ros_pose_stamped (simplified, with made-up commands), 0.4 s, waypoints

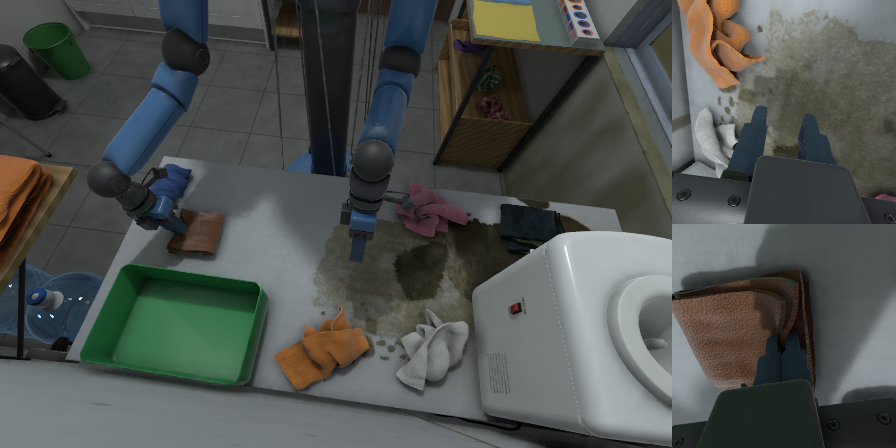R 516 -311 784, -1 23 -97, 7 -97 -23, 5. L 550 168 890, 42 0 -91, -91 -1 -42, 32. Base. Camera 823 145 1540, -45 -5 -89, -14 99 2
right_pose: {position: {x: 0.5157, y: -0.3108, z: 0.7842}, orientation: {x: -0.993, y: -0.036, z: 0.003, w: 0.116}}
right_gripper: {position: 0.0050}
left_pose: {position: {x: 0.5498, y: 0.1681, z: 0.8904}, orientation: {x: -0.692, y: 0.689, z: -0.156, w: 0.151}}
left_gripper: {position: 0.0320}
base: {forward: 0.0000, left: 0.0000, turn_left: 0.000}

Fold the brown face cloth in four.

right_pose: {position: {x: 0.5151, y: -0.3210, z: 0.7902}, orientation: {x: -0.993, y: -0.036, z: 0.004, w: 0.113}}
right_gripper: {position: 0.0341}
left_pose: {position: {x: 0.5495, y: 0.1683, z: 0.8911}, orientation: {x: -0.692, y: 0.689, z: -0.155, w: 0.151}}
base: {forward: 0.0000, left: 0.0001, turn_left: 0.000}
